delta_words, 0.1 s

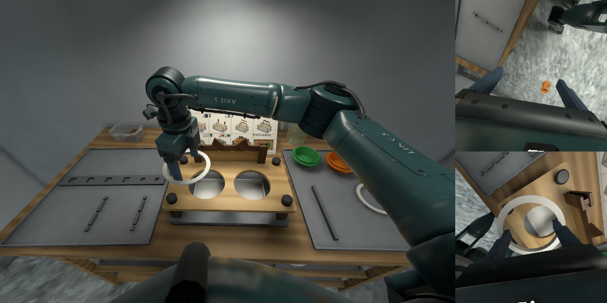R -111 327 311, 1 100 0, 29 -1 96, 85. L -440 258 55, 0 100 1, 34 1 -94, 110. Base. Head -10 42. Camera 534, 0 67 74, 100 0 0

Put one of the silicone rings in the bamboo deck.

R right 0 open 13 L right 0 B497487499
